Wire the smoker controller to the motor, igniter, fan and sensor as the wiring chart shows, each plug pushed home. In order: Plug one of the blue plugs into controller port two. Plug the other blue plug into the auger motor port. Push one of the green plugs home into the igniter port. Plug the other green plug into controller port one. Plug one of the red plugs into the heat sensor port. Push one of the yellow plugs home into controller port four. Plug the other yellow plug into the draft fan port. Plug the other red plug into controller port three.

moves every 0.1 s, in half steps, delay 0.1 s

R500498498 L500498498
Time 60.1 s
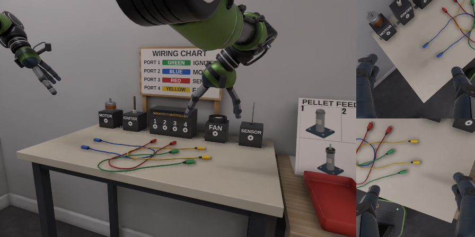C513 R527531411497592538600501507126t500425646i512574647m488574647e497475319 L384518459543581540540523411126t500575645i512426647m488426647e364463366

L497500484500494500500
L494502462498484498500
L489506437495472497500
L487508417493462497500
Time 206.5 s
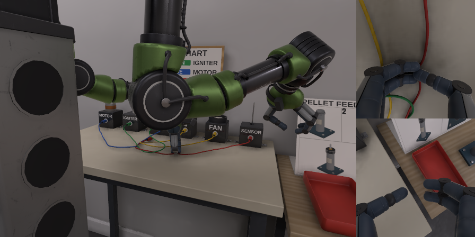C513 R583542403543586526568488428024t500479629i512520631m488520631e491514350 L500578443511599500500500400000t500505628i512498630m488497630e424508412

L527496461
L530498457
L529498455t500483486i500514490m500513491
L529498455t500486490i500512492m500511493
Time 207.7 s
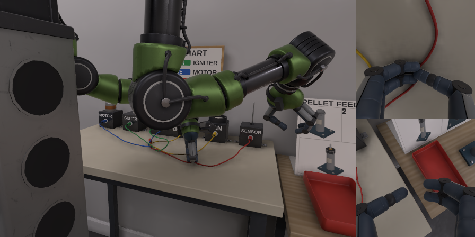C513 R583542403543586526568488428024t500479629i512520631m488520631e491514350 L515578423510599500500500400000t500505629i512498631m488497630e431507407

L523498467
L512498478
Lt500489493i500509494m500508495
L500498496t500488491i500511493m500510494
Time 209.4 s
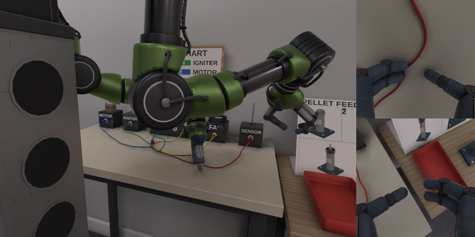C513 R583542403543586526568488428024t500479629i512520631m488520631e491514350 L519578417511599500500500400029t500522630i512479631m488474631e433506405

L486464523
L485442526500498500500
L478428526500490496500
L473426529503480492500
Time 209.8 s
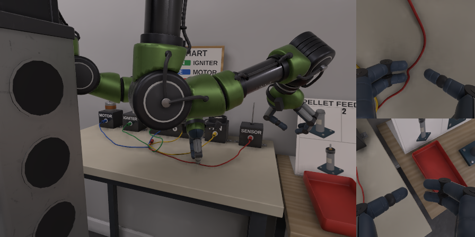C513 R583542403543586526568488428024t500479629i512520631m488520631e491514350 L517573420511599500501500400026t500522630i512479631m488478631e431507406

L467440531504468488500
L467454529504460483500
L465466530501456482500
L464470528501456482500
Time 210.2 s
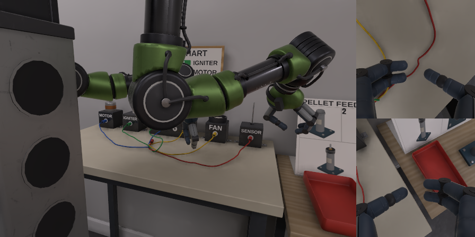C513 R583542403543586526568488428024t500479629i512520631m488520631e491514350 L513563426517599504516501401026t500522630i512479631m488479631e423510404

L464472528500456480500
L464474528500456480500
L462476529499456481500
L463478531499456481500
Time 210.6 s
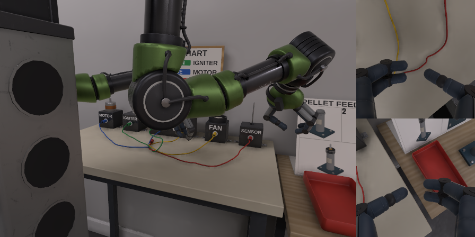C513 R583542403543586526568488428024t500479629i512520631m488520631e491514350 L508558431526596509540498409026t500522630i512479631m488479631e411513400

L463480531497454482500
L463482531497454482500
L463484531495456483500
L463488531495456483500
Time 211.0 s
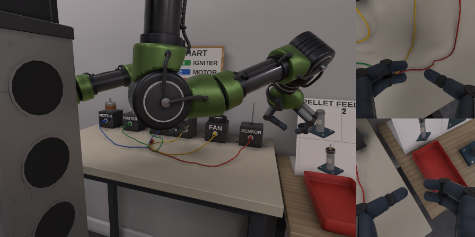C513 R583542403543586526568488428024t500479629i512520631m488520631e491514350 L502554436532593515562491422026t500522630i512479631m488479631e401514395

L463492531492456482500
L463494531493454483500
L463498531491454484500
L463500531491454484500
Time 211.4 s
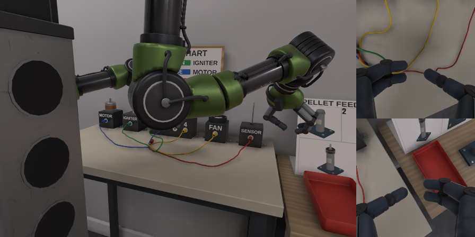C513 R583542403543586526568488428024t500479629i512520631m488520631e491514350 L496553441537591520578481441026t500522630i512479631m488479631e393514389

L463504531489456485500
L463506531490456487500
L463510531490456487500
L463514531490454487500
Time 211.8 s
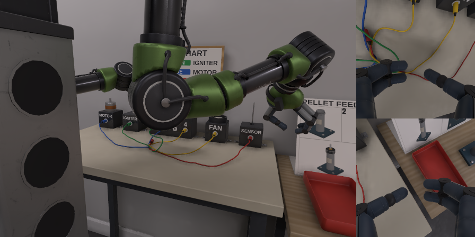C513 R583542403543586526568488428024t500479629i512520631m488520631e491514350 L490553447539589524589471464026t500522630i512479631m488479631e387513384

L461518531490454487500
L462520533489454485500
L462524533489454485500
L464526532489454485500
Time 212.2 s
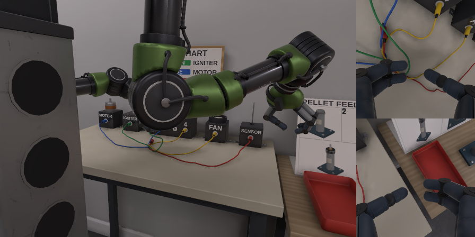C513 R583542403543586526568488428024t500479629i512520631m488520631e491514350 L484556453538588528592463490026t500522630i512479631m488479631e383512380

L463528531490456487500
L463530531492456486500
L465530530491456484500
L465530530491458484500
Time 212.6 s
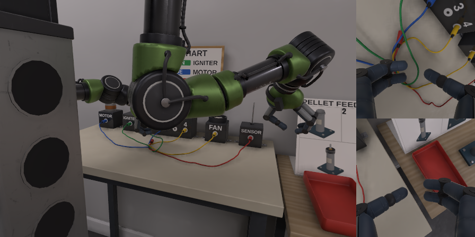C513 R583542403543586526568488428024t500479629i512520631m488520631e491514350 L478561458538587533588455517026t500522630i512479631m488479631e381511376

L470526526492464486500
L476520521495472489500
L485512511498482494500
hold
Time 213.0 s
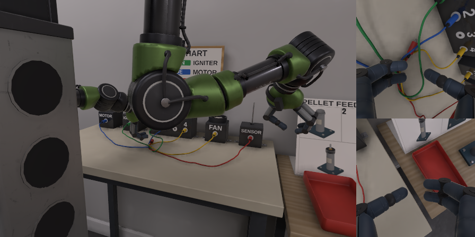C513 R582542403543586526568488428024t500479629i512520631m488520631e491514350 L473565463538585536578450537026t500522630i512479631m488479631e380511374

hold
hold
hold
L494502502497504508500
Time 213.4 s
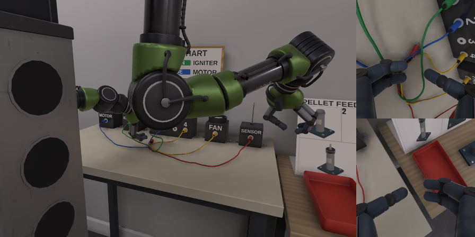C513 R583542403543586526568488428024t500479629i512520631m488520631e491514350 L472566464537585538576449540026t500522630i512479631m488479631e380511374

L492502506493510514500
L489502511491514521500
L489502511490516524500
L487504510488516524500
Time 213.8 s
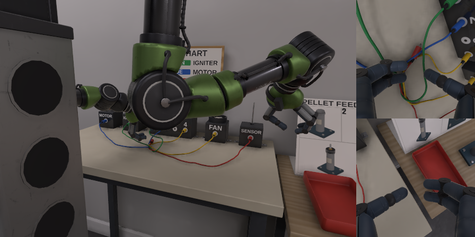C513 R582542403543586526568488428024t500479629i512520631m488520631e491514350 L471566464533588534581455538026t500522630i512479631m488479631e382511375

L487504510488516524500
L487504510488516524500
L489502509488518524500
L489502509488518524500
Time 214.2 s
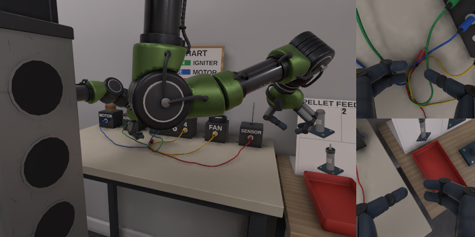C513 R583542403543586526568488428024t500479629i512520631m488520631e491514350 L469567466523594525589469533026t500522630i512479631m488479631e386513379

L489502509488518524500
L489504509488516524500
L489506509488516524500
L490510508490514524500
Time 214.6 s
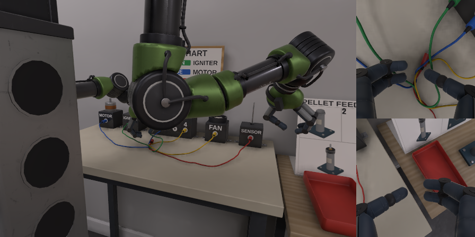C513 R583542403543586526568488428024t500479629i512520631m488520631e491514350 L467568468512598517596484525026t500522630i512479631m488479631e391514385

L490514506491514521500
L493522505494510516500
L495528504496508510500
L503528503
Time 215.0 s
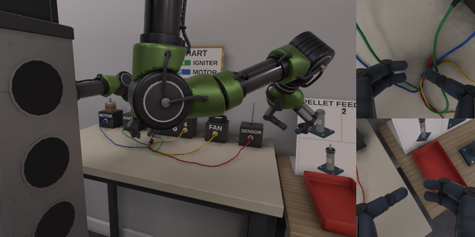C513 R583542403543586526568488428024t500479629i512520631m488520631e491514350 L466571469501599512598497517026t500522630i512479631m488479631e396514390

L509522501499502503500
L518512501
L520504500
L522500502t500501500
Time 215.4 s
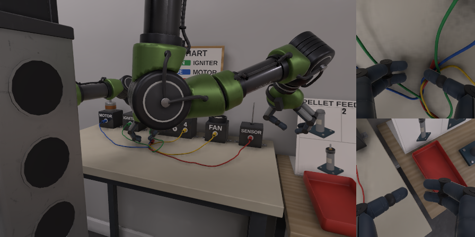C513 R582542403543586526568488428024t500479629i512520631m488520631e491514350 L467575469498599511599500516026t500521629i512479631m488479631e397514393

L522500502
L520504500
L517508499
L515510500t500501501
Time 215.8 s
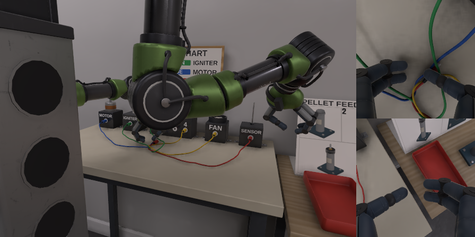C513 R583542403543586526568488428024t500479629i512520631m488520631e491514350 L471575470498599511599500516026t500522629i512479631m488479631e399514395

L513514501t500502501
L511516500
L508518499t500502501
hold
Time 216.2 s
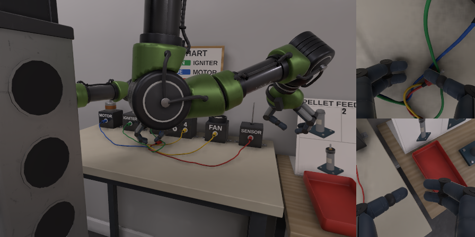C513 R582542403543586526568488428024t500479629i512520631m488520631e491514350 L473577470498599511599500516026t500521629i512479631m488479631e400514396

L501510497t500504503
hold
Lt500506504
Lt500507504
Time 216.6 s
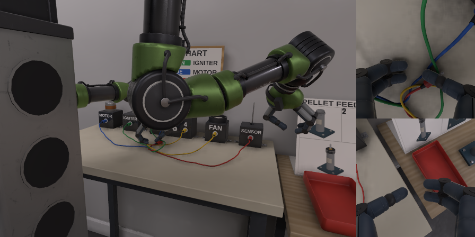C513 R582542403543586526568488428024t500479629i512520631m488520631e491514350 L474578470499599511599499516023t500519627i512479631m488479630e401514397

hold
L497504497t500508505
L494496496t500509505m500501500
L492482497t500509505
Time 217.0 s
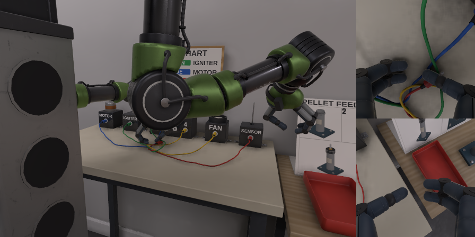C513 R582542403543586526568488428024t500479629i512520631m488520631e491514350 L474578470499599511599499516024t500519628i512479631m488479630e401514397

L492466497t500509504
L492454497502502499500t500506503
L491448495504508498500t500502501
L492454490509516496500t500496498m500499500
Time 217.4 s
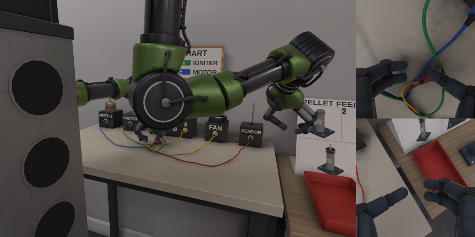C513 R583542403543586526568488428024t500479629i512520631m488520631e491514350 L473574470499599511599499516032t500528633i512479631m488480630e400514396

L495466487512522493500t500494497
L498476484514526492500t500494497
L499484483515530489500
L499488481517532489500
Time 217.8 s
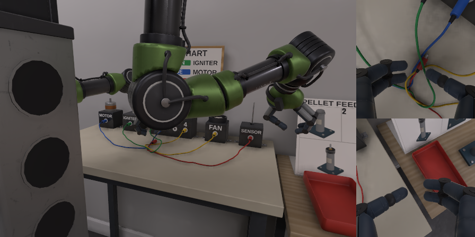C513 R583542403543586526568488428024t500479629i512520631m488520631e491514350 L472567468504599517600496505028t500524630i512479631m488479630e397514392

L499490481519534488500
L499492481521534487500
L499494481521536487500
L499496481522538486500
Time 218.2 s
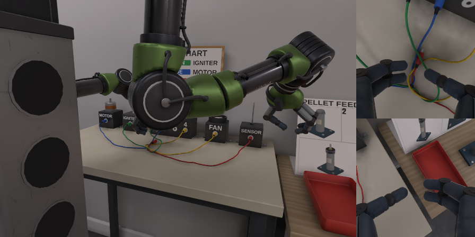C513 R583542403543586526568488428024t500479629i512520631m488520631e491514350 L473565466514596525598490485027t500522630i512479631m488479630e393514387

L499494481522538486500
L500494480520538485500
L500496478521536487500
L499496481519532488500
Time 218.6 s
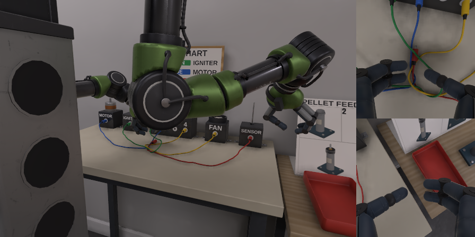C513 R583542403543586526568488428024t500479629i512520631m488520631e491514350 L473564463527591532592486462027t500522630i512479631m488479630e390513383

L498496486515528489500
L498498490510520494500
hold
hold
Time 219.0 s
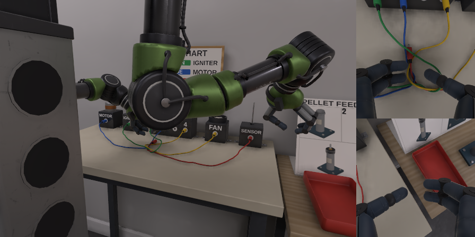C513 R583542403543586526568488428024t500479629i512520631m488520631e491514350 L473564461538585535583485446027t500522630i512479631m488479630e388513380

hold
L499498498
hold
R494498500 L498496501
R473500513500498504500 L484488513500498500500
R447504529499494509500 L468474528501494502500
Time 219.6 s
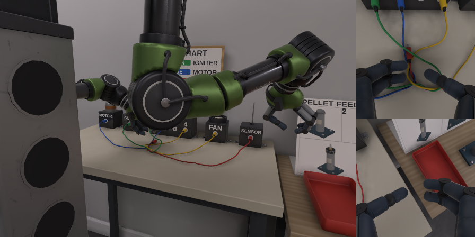C513 R582542403543586526568488428024t500479629i512520631m488520631e491514350 L473564460539585535582485445027t500522630i512479631m488479630e388513379

R417508545499492513500 L451458549504490505500
R396510558498488516500 L438448560505488507500
R386510565499488518500 L430446570506486508500
R381510567500486520500 L425446575506486508500
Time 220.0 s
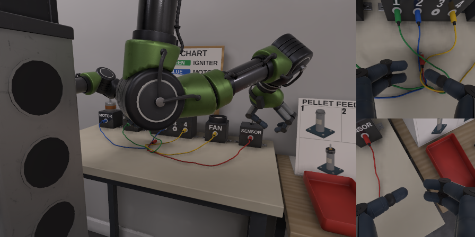C513 R569544411535590527572492431024t500479629i512520631m488520631e487513347 L465557469535585539585488449027t500522630i512479631m488479630e390513379

R381512567500486520500 L421454576506486508500
R381514569502486521500 L420460579506486508500
R380518570504486520500 L420468579506484508500
R379520568506486519500 L423474575506484508500
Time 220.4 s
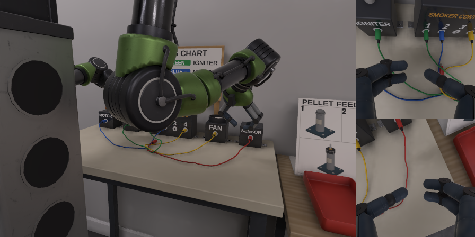C513 R549546423523593529578500437024t500479629i512520631m488520631e486512342 L452550482528585544589493455027t500522630i512479631m488479630e394514383

R379522568507486517500 L435482562505486507500
R381526567509486516500 L448486548503490507500
R381528567511486515500 L468492528
R382530566514486514500
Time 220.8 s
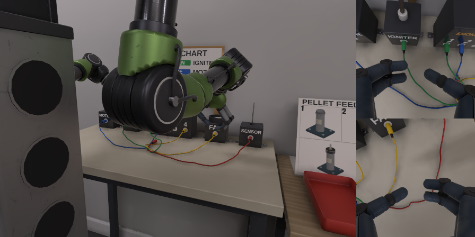C513 R529550435513594533582509443024t500479629i512520631m488520631e488512336 L442547492522585547592497462027t500522630i512479631m488479630e396514389

R382534564516486513500
R382536564518488512500
R382538564518488512500
R384540565520488511500
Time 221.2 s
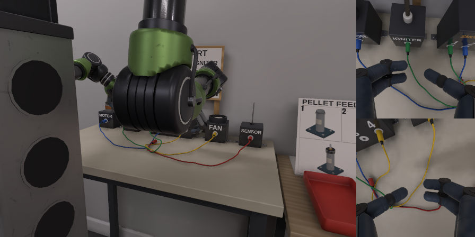C513 R509556446504591541585518451024t500479629i512520631m488520631e493512333 L441547493521585548593498462027t500522630i512479631m488479630e397514390

R386540565520488511500
R391538561519488509500
R407532552516490508500
R426524542514492507500
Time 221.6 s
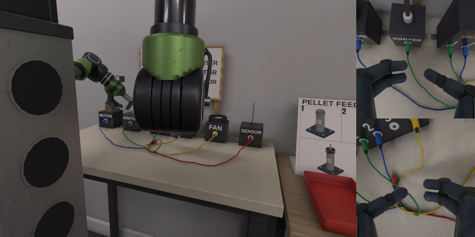C513 R490562457496587550587527459024t500479629i512520631m488520631e498513336 L441547493521585548593498462027t500522630i512479631m488479630e397514390

R454514526509494505500
hold
R493502503
hold
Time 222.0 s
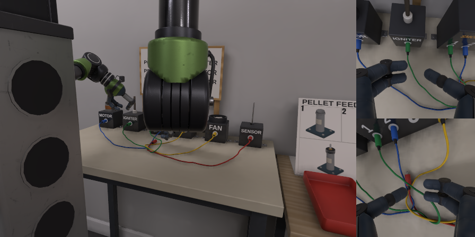C513 R483565462493584553587531463024t500479629i512520631m488520631e500513339 L441547493521585548593498462027t500522630i512479631m488479630e396514390

hold
hold
R501500508492502497500
R502500516484502494500
R505500522479502491500
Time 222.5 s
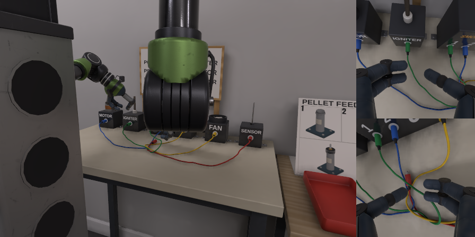C513 R483565462493585553587531462024t500479629i512520631m488520631e500513340 L441547493521585548593498462027t500522630i512479631m488479630e396514390

R504502524476502490500
R504502526476504488500
R504502526476504488500
R506502524476504488500
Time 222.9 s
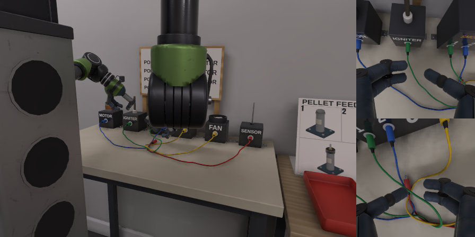C513 R483566466498591542588521458024t500479629i512520631m488520631e500514349 L441547493521585548593498462027t500522630i512479631m488479630e397514390

R506502524476504488500
R504502524475504487500
R504502526475502487500
R504502526476502488500
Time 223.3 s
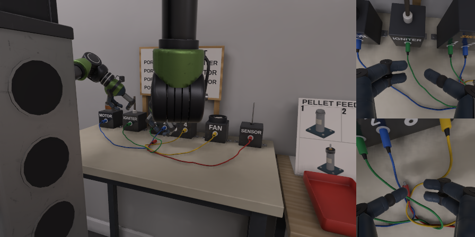C513 R485567470505596528588509454024t500479629i512520631m488520631e500514360 L441547493521585548593498462027t500522630i512479631m488479630e396514390

R504504526476502490500
R503512523479504491500
R501520519482502492500
R501528513487502495500
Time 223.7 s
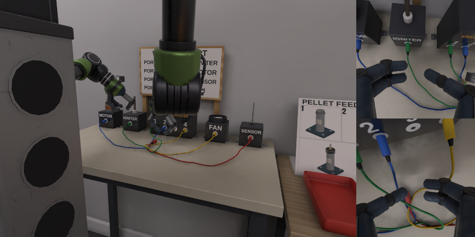C513 R485568474512598515588497452024t500479629i512520631m488520631e499513371 L440547493521585548593498462027t500522630i512479631m488479630e396514390

R500534506
R499538503
R498536501
R492530501
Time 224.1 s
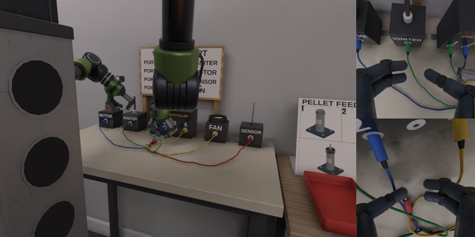C513 R485574476514599509587492452024t500479629i512520631m488520631e499511376 L440547493521585548593498462027t500522630i512479631m488479630e396514390

R487522499
R482512499
R480506498
R479502496498500501500
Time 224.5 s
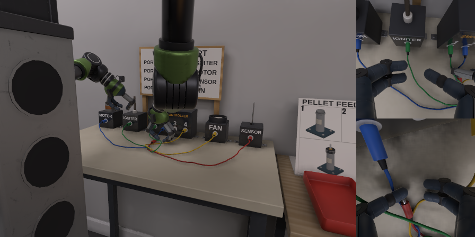C513 R484578476514599509587492452024t500479629i512520631m488520631e498511377 L441547493521585548593498462027t500522630i512479631m488479630e396514390

R478502494497500503500
R478502490495500504500
R479502487495500504500t500498501
R482502484497500503500
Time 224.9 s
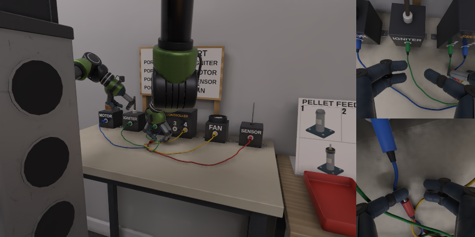C513 R480578476513599508587493452023t500480629i512520631m488520631e498511378 L441547493521585548593498462027t500522630i512479631m488479630e396514390

R485502480t500497502
R488502477
R489502474
R491502473
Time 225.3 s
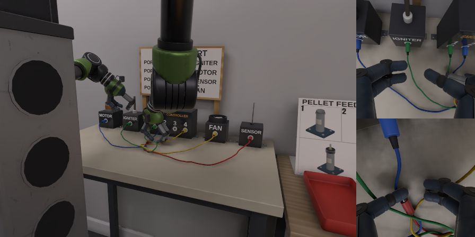C513 R478578474511599507587494451023t500480629i512520631m488520631e498511376 L441547493521585548593498462027t500522630i512479631m488479630e396514390

R491502473
R492506475498500501500
R493508479t500497501
R496508484
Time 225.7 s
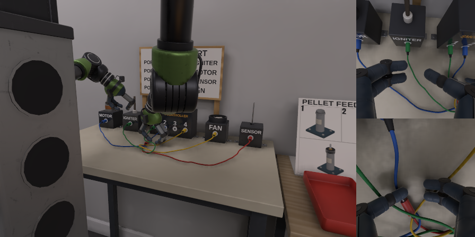C513 R476578470511599507587494451024t500479629i512520631m488520631e498512373 L441547493521585548593498462027t500522630i512479631m488479630e396514390

hold
hold
hold
R499498492t500498502
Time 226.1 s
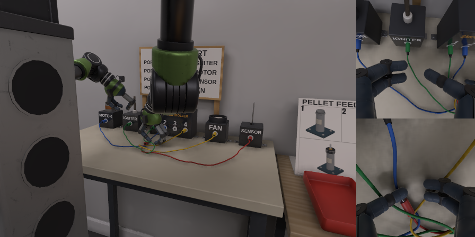C513 R476578469510599506587494451025t500479629i512520631m488520631e498512372 L441547493521585548593498462027t500522630i512479631m488479630e396514390

R500488494
R502472499t500498502
R505456502
R506446500507498501500
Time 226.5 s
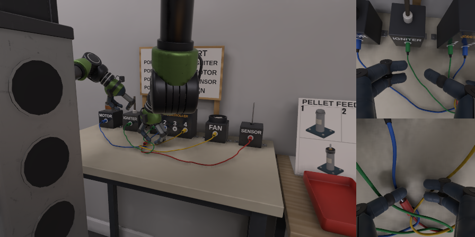C513 R476576469510599506587494451026t500477631i512520631m488520631e498512372 L440547493521585548593498462027t500522630i512479631m488479630e396514390

R506446493513498505500t500501499
R504460483524496510500t500502499
R502474473531496513500
R501486465539494516500t500501499
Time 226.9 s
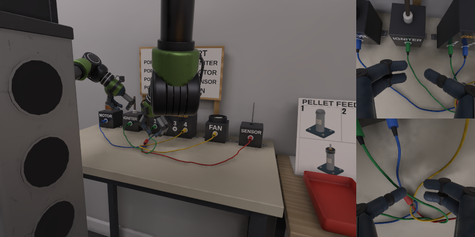C513 R477568469508599512588499452026t500478630i512520631m488520631e499513367 L440547493521585548593498462027t500522630i512479631m488479630e396514390

R499492461543494519500
R498496460544494518500
R499498461543494519500
R499498466537496515500
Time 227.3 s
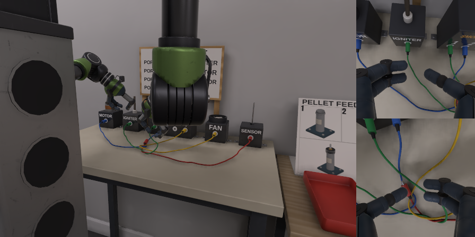C513 R476566463497594534589518458025t500479629i512520631m488520631e501514351 L440547493521585548593498462027t500522630i512479631m488479630e396514390

R500498474529496512500
R499498483520498507500
R501500491
hold
